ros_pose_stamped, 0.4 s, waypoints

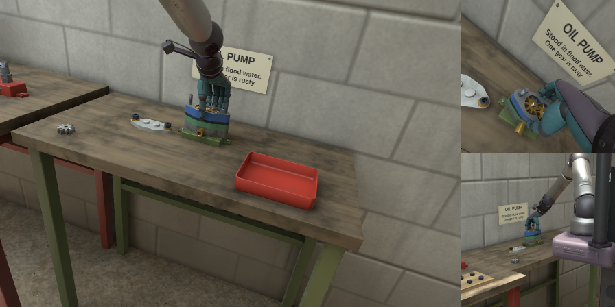R 576 -357 87, 0 0 -100, 99 -11 0, 51, tips 16 15 124, 21 82 125, 4 81 125, -12 79 122, -27 76 109. Base. Camera -213 -498 389, 88 6 -47, 14 -98 14
pose: {position: {x: 0.5761, y: -0.3572, z: 0.0874}, orientation: {x: -0.744, y: -0.668, z: 0.002, w: 0.001}}
gripper: {position: 0.0513}
thumb: {thumb_x: 0.0159, thumb_y: 0.0150, thumb_z: 0.1244}
index: {index_x: 0.0211, index_y: 0.0816, index_z: 0.1251}
middle: {middle_x: 0.0042, middle_y: 0.0809, middle_z: 0.1253}
ring: {ring_x: -0.0124, ring_y: 0.0791, ring_z: 0.1216}
little: {little_x: -0.0274, little_y: 0.0760, little_z: 0.1093}
base: {forward: 0.0000, left: 0.0000, turn_left: 0.000}

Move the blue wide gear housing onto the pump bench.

pose: {position: {x: 0.5763, y: -0.3573, z: 0.1269}, orientation: {x: -0.744, y: -0.668, z: 0.001, w: 0.000}}
gripper: {position: 0.0376}
thumb: {thumb_x: 0.0197, thumb_y: 0.0638, thumb_z: 0.1051}
index: {index_x: 0.0205, index_y: 0.0529, index_z: 0.1190}
middle: {middle_x: 0.0039, middle_y: 0.0632, middle_z: 0.1212}
ring: {ring_x: -0.0125, ring_y: 0.0721, ring_z: 0.1208}
little: {little_x: -0.0273, little_y: 0.0759, little_z: 0.1093}
base: {forward: 0.0003, left: -0.0001, turn_left: 0.001}
